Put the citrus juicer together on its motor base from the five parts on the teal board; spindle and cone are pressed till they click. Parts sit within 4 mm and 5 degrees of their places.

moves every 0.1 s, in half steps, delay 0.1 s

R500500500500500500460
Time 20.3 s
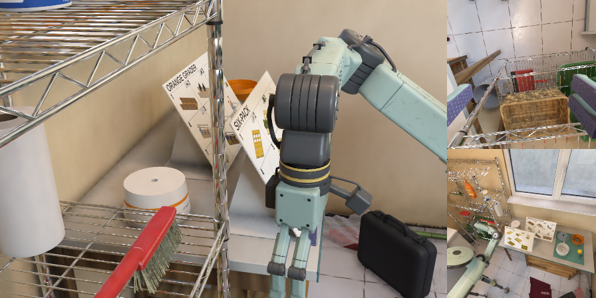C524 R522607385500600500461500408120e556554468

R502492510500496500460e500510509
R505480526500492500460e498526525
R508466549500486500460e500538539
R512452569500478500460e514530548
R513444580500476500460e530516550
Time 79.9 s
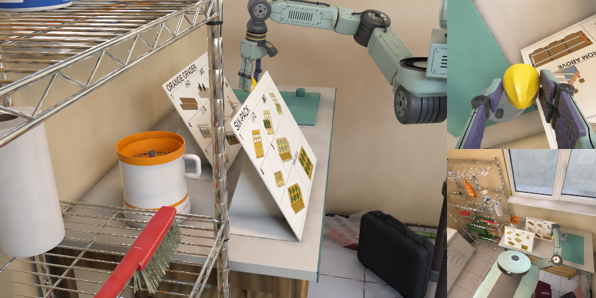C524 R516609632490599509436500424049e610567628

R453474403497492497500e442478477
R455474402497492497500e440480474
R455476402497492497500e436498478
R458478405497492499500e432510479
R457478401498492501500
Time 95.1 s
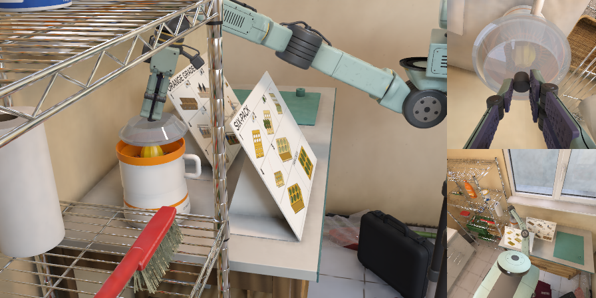C524 R456585498469595497512500401022e544563544

Re501502497
hold
hold
R498510501
R498522501
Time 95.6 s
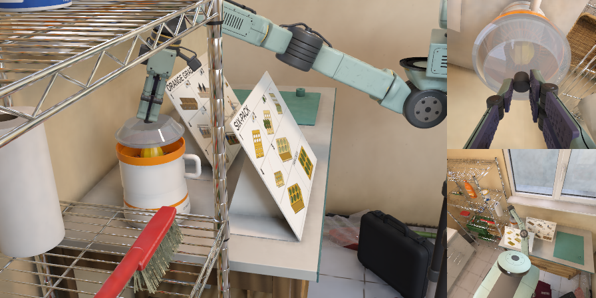C524 R455586498469595497512500401022e544564544

R498528501
R500524500
R500520500
R500514500
R500506500
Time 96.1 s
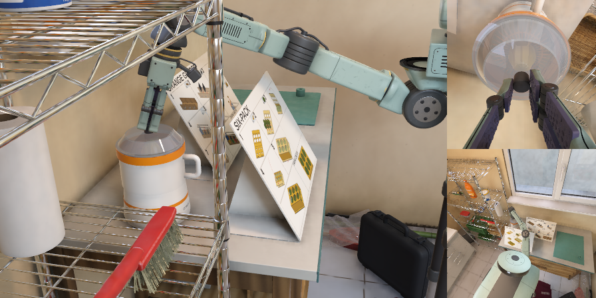C524 R455592498469595497512500401022e543567548

hold
R500500500
hold
R500500500500500500514
R500500500500500500511
hold
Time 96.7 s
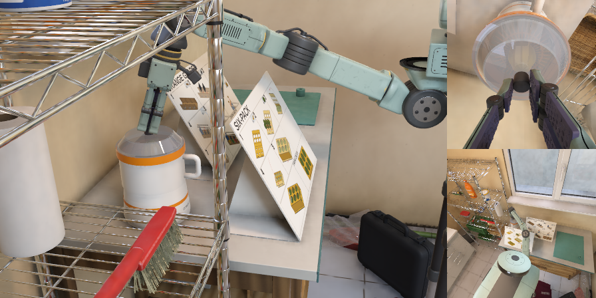C524 R455592498469595497512500401026e542567548

hold
hold
hold
R500482500
R502464499
R506454499
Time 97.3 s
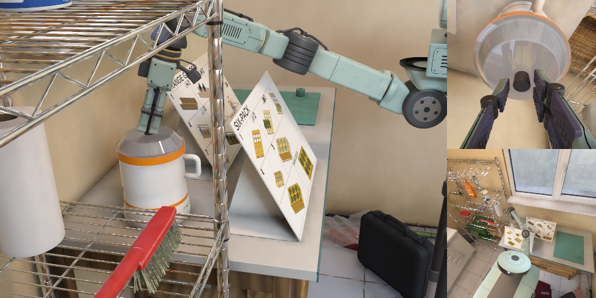C524 R455589498469595496512500401033e543565546

R512460502500500500537
R529470502
R551478506e513478560
R569476509
R584470512
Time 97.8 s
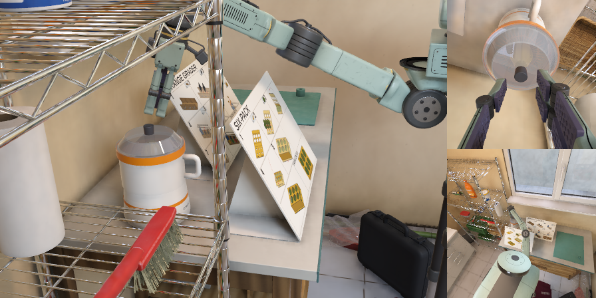C524 R463581499469595497512500401049e546560555

R585470511
R578474510
R557482506e510496533
R537488504e501506517
R516496502
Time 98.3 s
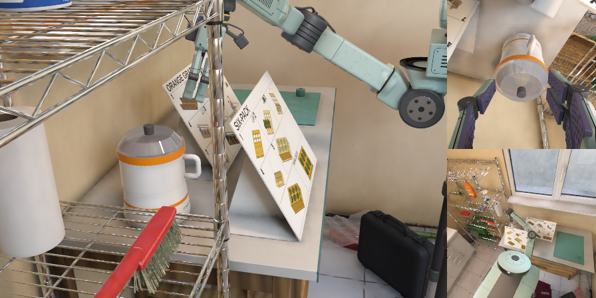C524 R482574501468595496512500401070e550557568

hold
hold
hold
hold
hold
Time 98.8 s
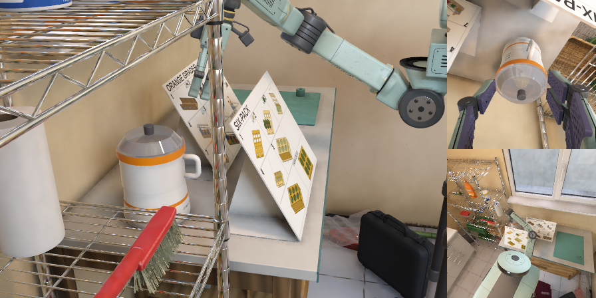C524 R483573501469595496512500401070e550557567

hold
hold
hold
hold
hold
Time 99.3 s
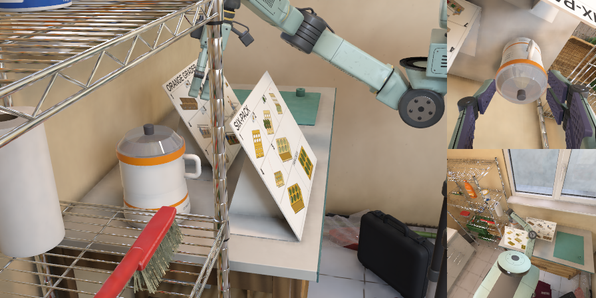C524 R483573501469595496512500401070e550557567

done
